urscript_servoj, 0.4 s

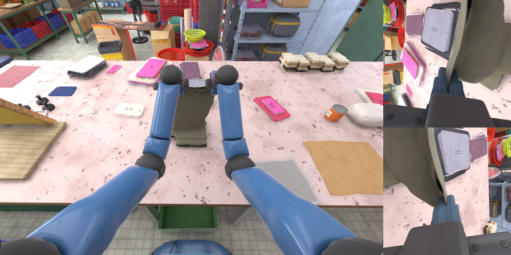R joints -11 44 92 -1 -90 -83, 757 -94 389, 72 12 -69, 69 1 72, 3. L joints -16 46 88 -5 -88 -78, 760 47 386, 71 -10 -69, -70 -1 -72, 7. Torso joints 657. Base. Head 0 49. Camera 109 0 832, 66 0 -75, 0 -100 0
servoj([-0.1834, 0.7729, 1.6097, -0.0173, -1.5704, -1.4516]) # right
rq_move(247) # right
servoj([-0.2728, 0.8024, 1.5396, -0.0941, -1.5420, -1.3686]) # left
rq_move(237) # left
set_torso([0.657])
set_base([0.000, 0.000, 0.0000])
set_head([0.0000, 0.8492])

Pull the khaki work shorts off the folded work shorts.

servoj([-0.1902, 0.6827, 1.7136, -0.0232, -1.5750, -1.4480]) # right
rq_move(255) # right
servoj([-0.2878, 0.7163, 1.6411, -0.1067, -1.5500, -1.3604]) # left
rq_move(255) # left
